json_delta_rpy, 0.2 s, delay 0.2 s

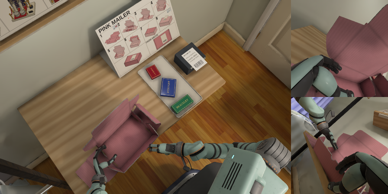R 385 63 912, 41 33 -85, 65 54 53, 31, tips 13 17 105, 18 61 105, 4 61 105. L 506 229 948, 17 -97 -17, -95 -20 22, 55, tips 13 -6 104, 18 -73 105, 4 -74 106. Base. Camera 217 257 2222, 28 -23 -93, -64 -77 0

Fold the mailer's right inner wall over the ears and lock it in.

{"right": {"position": {"x": -24.4, "y": 21.7, "z": -12.2}, "rotation": {"roll": -0.3, "pitch": 0.2, "yaw": 1.4}, "grip": 0.41, "middle": {"middle_x": -0.5, "middle_y": 1.2, "middle_z": 0.6}}, "left": {"grip": 0.71}}
